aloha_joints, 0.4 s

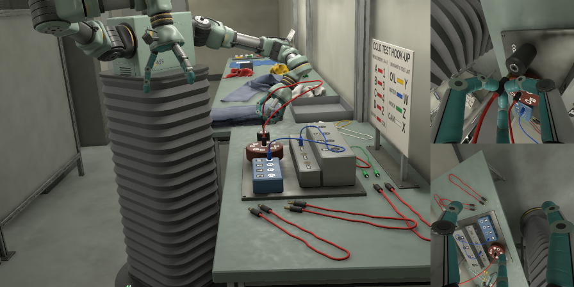R joints 121 56 -104 116 130 -106 -78, 475 -290 367, 25 -4 -97, -95 17 -26, 142, tips 0 -82 147, 71 41 147, -71 41 147. L joints 57 58 -72 104 137 -87 -54, 380 196 134, -29 -60 -75, 33 67 -67, 12, tips 0 13 131, 14 -7 132, -12 -6 132. Torso joints 455. Base. Camera 1413 -1086 561, -68 67 -29, 72 69 -8
[0.994, 1.013, -1.252, 1.824, 2.399, -1.517, -0.950, 0.09, 0.000, 0.013, 0.131, 0.014, -0.007, 0.132, -0.012, -0.006, 0.132, 2.104, 0.972, -1.810, 2.024, 2.266, -1.852, -1.354, 1.00, 0.000, -0.082, 0.147, 0.071, 0.041, 0.147, -0.071, 0.041, 0.147, 0.455, 0.000, 0.000, 0.000]

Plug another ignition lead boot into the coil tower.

[0.994, 1.013, -1.252, 1.824, 2.398, -1.517, -0.948, 0.00, 0.000, 0.013, 0.132, -0.002, -0.005, 0.122, 0.005, -0.003, 0.119, 2.104, 0.972, -1.810, 2.024, 2.267, -1.852, -1.355, 1.00, 0.000, -0.082, 0.147, 0.071, 0.041, 0.147, -0.071, 0.041, 0.147, 0.455, 0.000, 0.000, 0.000]
